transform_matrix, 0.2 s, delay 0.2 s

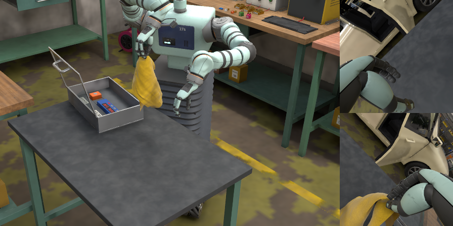R 591 16 1193, 0 0 -100, 85 -53 0, 0, tips 13 33 104, 19 44 105, 3 44 104. L 681 203 1022, 0 0 -100, -91 41 0, 46, tips 13 -10 105, 18 -69 105, 3 -69 106. Base. Camera 2111 598 1865, -83 -26 -50, -30 95 1
right matrix: 0.530 0.848 0.000 0.591 0.848 -0.530 0.001 0.016 0.001 -0.001 -1.000 1.193; gripper: 0.000; thumb: 0.013 0.033 0.104; index: 0.019 0.044 0.105; middle: 0.003 0.044 0.104
left matrix: -0.406 -0.914 0.001 0.681 -0.914 0.406 0.002 0.203 -0.003 0.000 -1.000 1.022; gripper: 0.046; thumb: 0.013 -0.010 0.105; index: 0.018 -0.069 0.105; middle: 0.003 -0.069 0.106
base: 0.000 0.000 0.000

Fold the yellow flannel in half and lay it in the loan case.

right matrix: 0.530 0.848 0.000 0.590 0.848 -0.530 0.000 0.017 0.000 0.000 -1.000 1.193; thumb: 0.014 0.042 0.101; index: 0.017 0.037 0.102; middle: 0.004 0.042 0.103
left matrix: -0.406 -0.914 0.002 0.681 -0.914 0.406 0.001 0.204 -0.002 -0.001 -1.000 1.022
base: 0.059 0.093 0.045
